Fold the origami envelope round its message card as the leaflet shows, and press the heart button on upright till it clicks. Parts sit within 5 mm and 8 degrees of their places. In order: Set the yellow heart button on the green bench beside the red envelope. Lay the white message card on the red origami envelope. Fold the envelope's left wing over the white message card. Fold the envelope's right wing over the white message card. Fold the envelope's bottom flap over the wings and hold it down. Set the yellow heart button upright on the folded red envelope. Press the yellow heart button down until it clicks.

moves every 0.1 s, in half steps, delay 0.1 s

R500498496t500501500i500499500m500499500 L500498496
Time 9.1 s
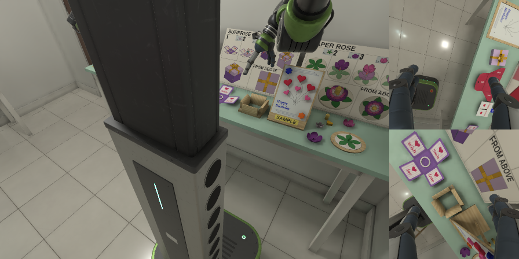C542 R562617478493599514587499549126t500425646i512574647m488574647e562554395 L380610511495599514542490590126t500575645i512426647m488426647e436565427

R492488481506506499500t500509500i500491500m500491500
R479472453515516496500t500512500i500488500m500488500
R475456421523526493500t500511500i500489500m500489500
R480446395527532493500t500510499i500490499m500490499 L500496496
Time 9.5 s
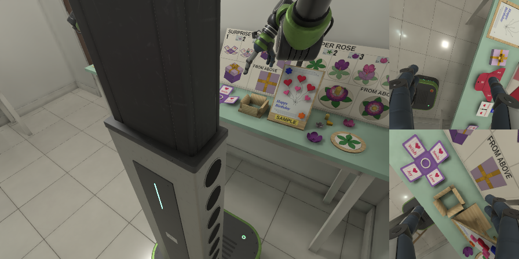C542 R560614474496598519590496544112t500435646i512564647m488564647e560557389 L380610512495599513542490590126t500575645i512426647m488426647e436565427

R497446381529532495500t500511500i500489500m500489500
R518454377529532495500t500511500i500489500m500489500
R542468380527532497500t500512500i500488500m500488500
R561478386522532500500t500511500i500489500m500489500
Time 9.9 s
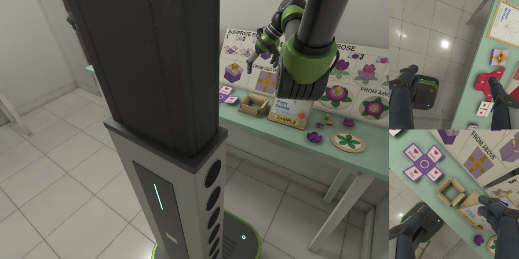C542 R560605455505593535596486524087t500447646i512551647m488551647e554569361 L380610511495599514542490590126t500575645i512426647m488426647e436565427

R576490394518532502500t500511500i500489500m500489500
R586498401513532506500t500511500i500488500m500488500
R593506410511532505500t500512500i500488500m500488500
R600514417511532505500t500512500i500488500m500488500
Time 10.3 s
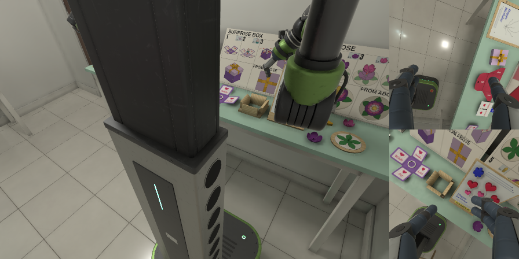C542 R573603437510589544599487504060t500461646i512538647m488538647e549571339 L380610511495599513542490590126t500575645i512426647m488426647e436565428

R605520425509532505500t500505499i500496499m500496499
R608528432509532505500t500519494i500485496m500485496
R611534440509532505500t500504499i500497499m500497499
R613542446509532505500t500519495i500485497m500485497
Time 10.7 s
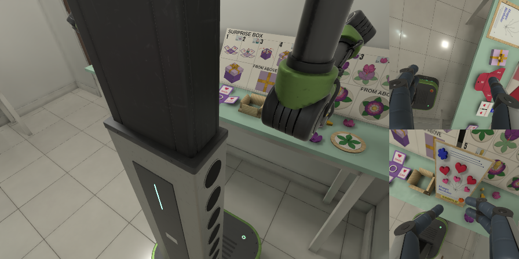C542 R592607424516587547598491484033t500476643i512525645m488525645e542570333 L380610511495599513542490590126t500575645i512426647m488426647e436565428

R614550456508532505500t500496503i500503502m500503502
R612556466505532507500t500494503i500503502m500503502
R611564478501532508500t500490503
R606572490497532510500
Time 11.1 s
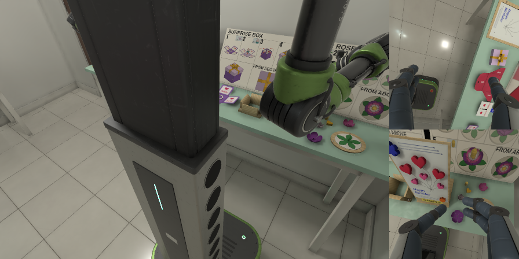C542 R611616417521586547594497465033t500475645i512525646m488525646e543571337 L380610511495599513542490590126t500575645i512426647m488426647e436565428

R600580505491532511500
R590586522489534511500
R573584534487534511500
R552576538485534510500
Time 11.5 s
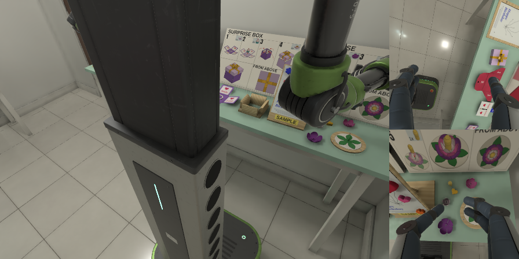C542 R629630418523589539585501447037t500473645i512526647m488526647e555571344 L380610511495599513542490590126t500575645i512426647m488426647e436565428

R531554532487528509500
R514528518
hold
hold
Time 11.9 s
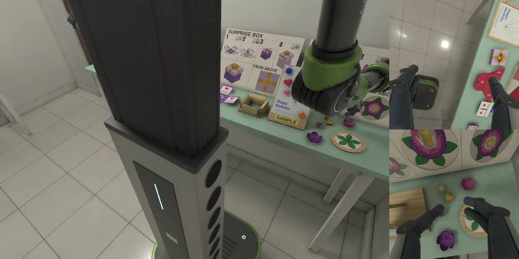C542 R634640423524593529576501435037t500472645i512526647m488526647e563570350 L380610511495599513542490590126t500575645i512426647m488426647e436565428

hold
hold
hold
hold
hold
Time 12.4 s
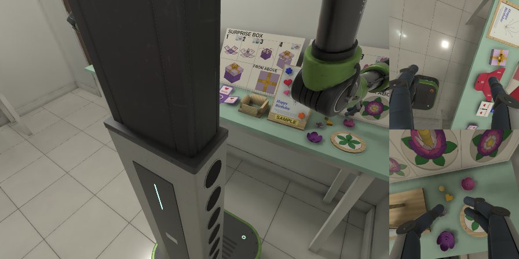C542 R634640423524593529576500435037t500472645i512526647m488526647e563570350 L380610511495599513542490590126t500575645i512426647m488426647e436565427

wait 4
R500500496
hold
hold
R500516504491510507500
R499536512483518512500
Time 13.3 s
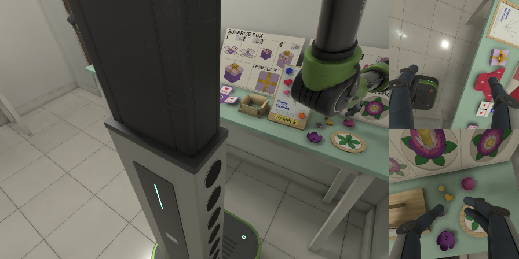C542 R634640423524593529576500435037t500472645i512526647m488526647e563570350 L380610511495599513542490590126t500575645i512426647m488426647e436565428

R499552526476526517500
R498558532476528519500
R500554532477528522500
R499546524477528522500
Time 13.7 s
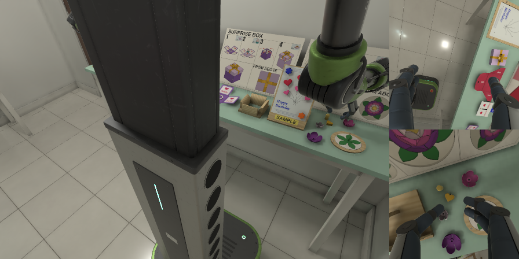C542 R634648427518597515567499426037t500472645i512526647m488526647e570568356 L380610511495599513542490590126t500575645i512426647m488426647e436565428

R500536514479528524500
R501526508481526522500
R502514502488518515500
R500504500493508507500
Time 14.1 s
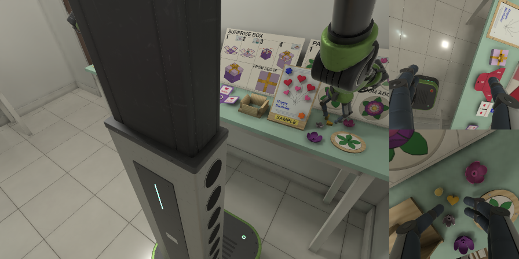C542 R634655430505600500554497416037t500472645i512526647m488526647e579563366 L380610511495599513542490590126t500575645i512426647m488426647e436565427

hold
hold
hold
hold
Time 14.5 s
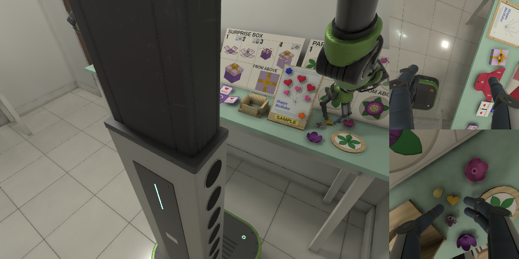C542 R634656430502600496551496414037t500472645i512526647m488526647e581561368 L380610511495599513542490590126t500575645i512426647m488426647e436565427

hold
R502520500502500500500
R502538502t500504500i500495500m500495500
R502540502t500505500
R500526500t500505500i500495500m500495500
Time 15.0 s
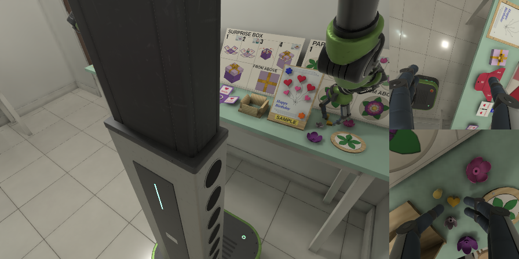C542 R634659431502600497551496414036t500473645i512526647m488526647e583560369 L380610511495599513542490590126t500575645i512426647m488426647e436565427

R500512498t500505500i500494500m500494500
Rt500505500i500495500m500495500
Rt500505500i500494500m500494500
Rt500505500i500494500m500494500
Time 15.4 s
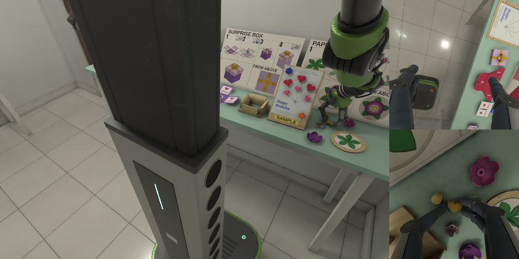C542 R634662431502600497551497414024t500478645i512520647m488520647e586558371 L380610511495599513542490590126t500575645i512426647m488426647e436565427

Rt500499500i500499500m500494500
Rt500499500m500494500
Rt500502499i500497498m500499499
Ri500496499
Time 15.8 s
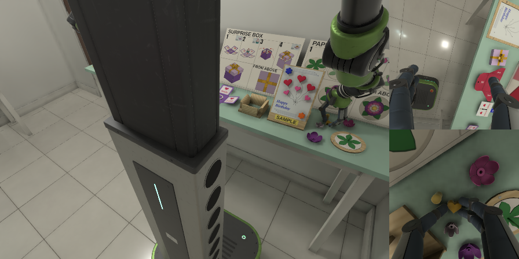C542 R634662431502600497551497414018t500480646i512517647m488514647e586558371 L380610511495599513542490590126t500575645i512426647m488426647e436565427

hold
hold
Rm500499500
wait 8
R500490498 L536506486502508498500t500491500i500509500m500509500
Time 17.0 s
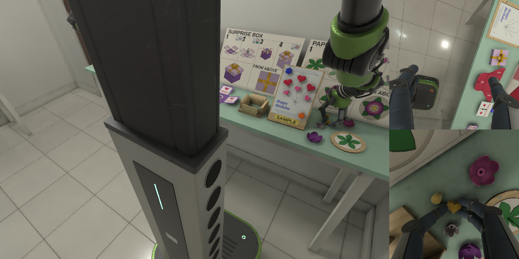C542 R634662431502600497551497414018t500480645i512516647m488514647e586558371 L380610511495599513542490590126t500575645i512426647m488426647e436565427

R500476496 L573516476504518498500t500488500i500512500m500512500
R499458492504496496500 L608524466506530497500t500489500i500511500m500511500
R498442486509492491500 L623524462509538495500t500489499i500511499m500511499
R491432475513490487500 L629524458511544495500t500489500i500511500m500511500
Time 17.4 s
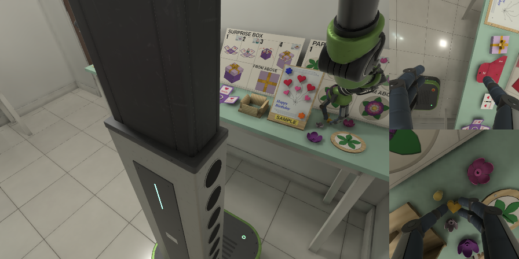C542 R634657431503600498552497415018t500480645i512516647m488514647e583560369 L392613508498599516552487584108t500563646i512438647m488438647e442568423

R486426466513488487500 L629524458511546495500t500489500i500511500m500511500
R475430455512488487500 L629524458511548495500t500488500i500512500m500512500
R467436450512488487500 L629524460511548495500t500489500i500512500m500512500
R460446445512488487500 L629524460511548495500t500489500i500512500m500512500
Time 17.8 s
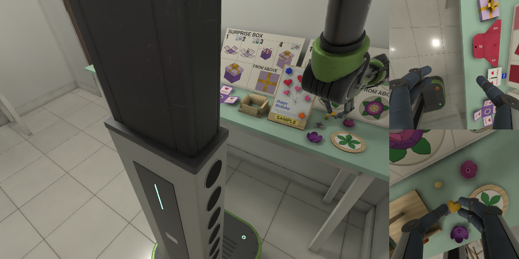C542 R631645425511599507558499418018t500480645i512516647m488514647e571567358 L415617501505597522573481566080t500549646i512452647m488452647e453571412

R452454444513488487500 L629524460511546495500t500488500i500512500m500512500
R444464445513488487500 L629522460510546497500t500488500i500512500m500512500
R435472448513488487500 L629520460510546497500t500488500i500512500m500512500
R427480456512488487500 L629520462512546497500t500498500i500501500m500501500
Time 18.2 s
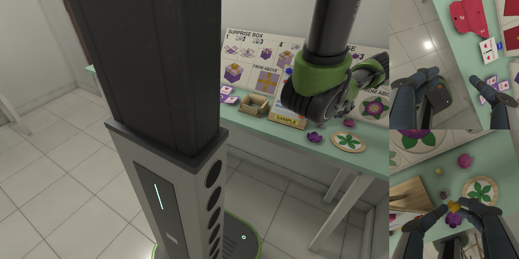C542 R623637416518597515564500423018t500480645i512516647m488514647e556571346 L439621494513596525588477541053t500536646i512466647m488466647e462571402

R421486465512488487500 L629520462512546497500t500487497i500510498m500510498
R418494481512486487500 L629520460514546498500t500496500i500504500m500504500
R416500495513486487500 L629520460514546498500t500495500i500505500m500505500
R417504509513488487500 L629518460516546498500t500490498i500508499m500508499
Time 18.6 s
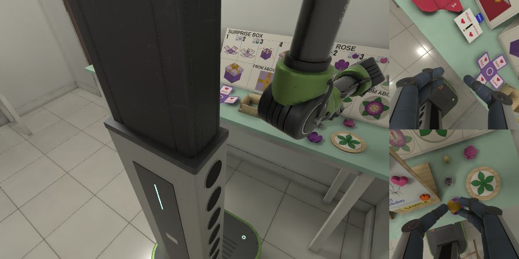C542 R609635411524594524569500428018t500480645i512516647m488514647e541570335 L462625487522594528596474513036t500527645i512473646m488473646e465570391

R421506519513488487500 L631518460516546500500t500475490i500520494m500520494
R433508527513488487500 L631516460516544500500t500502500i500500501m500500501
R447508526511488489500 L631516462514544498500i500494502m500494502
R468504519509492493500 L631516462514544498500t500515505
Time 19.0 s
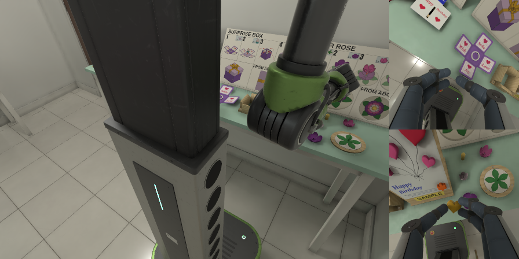C542 R597636414529590532574500433018t500480645i512516647m488514647e534568326 L482628481528591529596474488009t500512640i512485644m488485644e463568383

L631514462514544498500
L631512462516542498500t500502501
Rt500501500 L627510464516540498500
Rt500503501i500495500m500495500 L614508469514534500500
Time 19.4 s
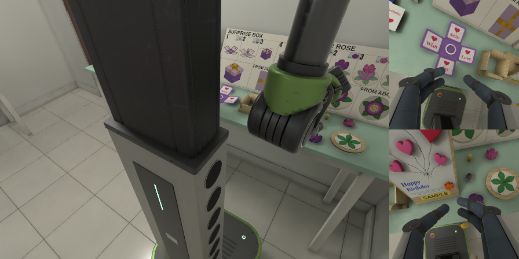C542 R593637417531588536576500435014t500482645i512514646m488513647e533568324 L508631474537588529588477458035t500526645i512475647m488475647e455568382

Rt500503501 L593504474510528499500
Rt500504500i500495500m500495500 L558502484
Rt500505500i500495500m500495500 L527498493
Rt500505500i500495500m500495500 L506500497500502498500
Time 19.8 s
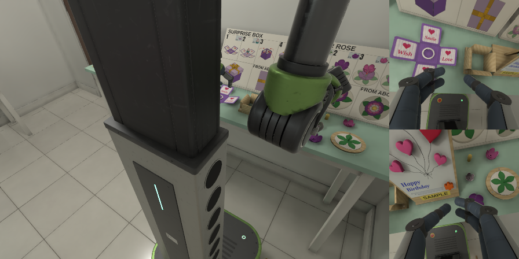C542 R594637417530588536576500435006t500486645i512509647m488508647e533568324 L523632470541587528580480444035t500527645i512475647m488475647e451569386

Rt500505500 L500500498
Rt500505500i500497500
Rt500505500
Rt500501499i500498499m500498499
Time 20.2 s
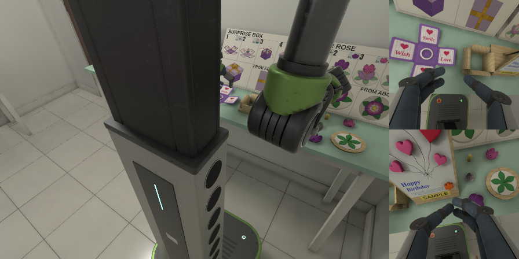C542 R594637417530588536576500435000t500492645i512505647m488504647e533568324 L524632469542586528580479444035t500527645i512475647m488475647e451569387

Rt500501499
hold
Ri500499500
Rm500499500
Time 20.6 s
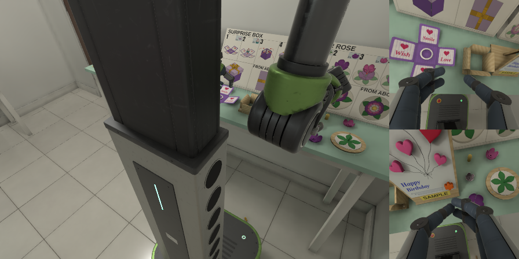C542 R594637417530588536576500435000t500493645i512504646m488504646e533568324 L524632469542586528580479444035t500527645i512475647m488475647e451569387

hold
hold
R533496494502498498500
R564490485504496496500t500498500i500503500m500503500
